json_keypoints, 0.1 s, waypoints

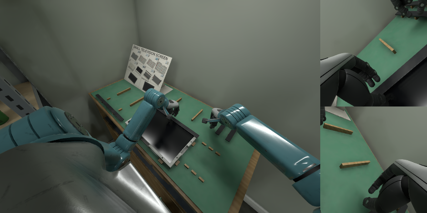R 577 134 75, 5 3 -100, 87 49 6, 4, tips 15 33 124, 16 60 125, 6 44 74. L 486 325 61, 5 1 -100, -100 0 -5, 26, tips 15 -27 124, 24 -68 126, 6 -68 125. Base. Head 45 43. Camera 124 58 555, 52 51 -69, 71 -71 0
{"right": {"points": [571.0, 130.1, 195.2, 566.4, 127.8, 74.7, 587.2, 139.5, 76.0], "thumb": [15.0, 33.1, 123.9], "index": [15.7, 60.3, 125.3], "middle": [6.4, 43.8, 74.3]}, "left": {"points": [480.2, 323.2, 181.1, 463.0, 324.6, 60.2, 508.5, 324.8, 62.3], "thumb": [14.6, -27.3, 124.3], "index": [23.9, -68.1, 125.5], "middle": [6.3, -67.7, 125.2]}, "base": [0.0, 0.0, 0.000], "head": [0.783, 0.755]}

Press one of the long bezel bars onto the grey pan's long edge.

{"right": {"points": [571.0, 131.0, 195.3, 566.2, 128.4, 74.8, 587.3, 140.0, 76.1], "thumb": [14.9, 33.4, 124.3], "index": [15.6, 60.5, 125.4], "middle": [6.3, 43.8, 73.6]}, "left": {"points": [465.0, 323.4, 181.3, 447.2, 324.6, 60.5, 492.9, 324.8, 62.4], "thumb": [14.7, -26.1, 124.3], "index": [23.9, -68.6, 125.5], "middle": [6.2, -67.8, 125.1]}, "head": [0.773, 0.756]}
